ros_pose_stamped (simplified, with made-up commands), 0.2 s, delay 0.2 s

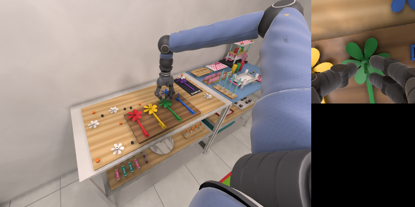R 723 -425 94, 0 0 -100, -18 -98 0, 18, tips 0 -21 176, 15 19 178, -15 20 178. Base. Head -28 41. Camera 131 -46 659, 66 -35 -66, -47 -89 0
pose: {position: {x: 0.7229, y: -0.4249, z: 0.0936}, orientation: {x: 0.996, y: -0.090, z: -0.002, w: 0.000}}
gripper: {position: 0.0181}
thumb: {thumb_x: 0.0000, thumb_y: -0.0209, thumb_z: 0.1765}
index: {index_x: 0.0152, index_y: 0.0194, index_z: 0.1780}
middle: {middle_x: -0.0152, middle_y: 0.0201, middle_z: 0.1776}
base: {forward: 0.0000, left: 0.0000, turn_left: 0.000}
head: {pan: -0.484, tilt: 0.718}

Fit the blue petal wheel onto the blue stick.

pose: {position: {x: 0.7221, y: -0.4256, z: 0.1283}, orientation: {x: 0.994, y: -0.106, z: -0.002, w: 0.003}}
gripper: {position: 0.0213}
thumb: {thumb_x: 0.0000, thumb_y: -0.0221, thumb_z: 0.1765}
index: {index_x: 0.0152, index_y: 0.0209, index_z: 0.1782}
middle: {middle_x: -0.0152, middle_y: 0.0213, middle_z: 0.1776}
